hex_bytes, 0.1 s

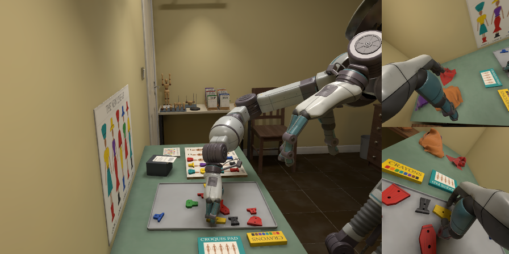R 79 629 968, 0 100 -3, -26 -3 -97, 24, tips 24 27 133, 25 89 135, 9 55 93. L 277 242 640, -2 100 -1, 93 3 36, 119, tips 22 14 152, 30 -130 154, 6 -130 154. Base. Camera 645, -1 26 96, 100 2 0

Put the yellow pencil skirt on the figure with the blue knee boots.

7FE800827800800800CB7800800800800800800800800800800800800800800800000800800800800800800800800800800800800
